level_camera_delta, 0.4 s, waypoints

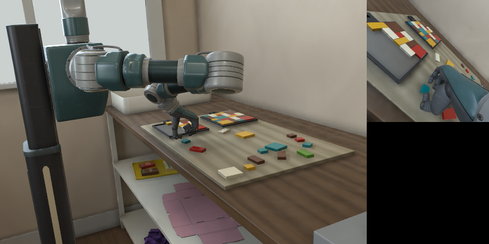R -17 372 1185, 0 100 1, 83 -1 56, 15, tips 17 26 106, 17 68 108, 7 43 74, -10 40 66, -21 39 60. Base. Camera 400, -2 25 97, 100 7 0

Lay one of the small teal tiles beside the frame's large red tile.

R501512500500500500501t500500500i500500500m500500499r500500500l500500500 B500500500
